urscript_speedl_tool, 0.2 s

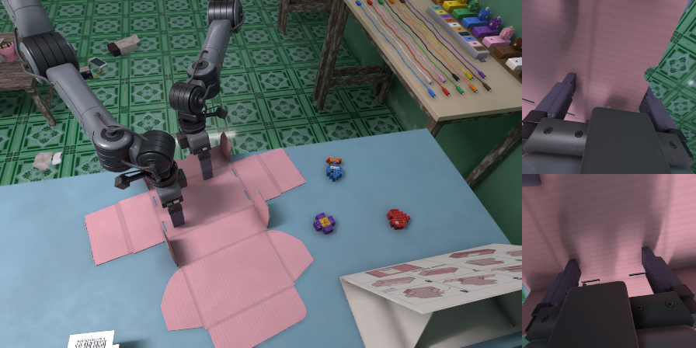R -182 733 450, 0 100 0, 45 0 -89, 93. L -126 743 597, 10 98 -18, -44 21 87, 94. Base. Camera 748, 5 79 61, 100 -6 0

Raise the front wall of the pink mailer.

speedl(in_tool([0.000, 0.000, 0.000, 0.00, 0.00, 0.00]), a=5) # right
rq_move(1) # right
speedl(in_tool([0.000, -0.036, -0.059, 0.00, 0.00, 0.00]), a=5) # left
rq_move(0) # left
set_base([0.000, 0.000, 0.00])
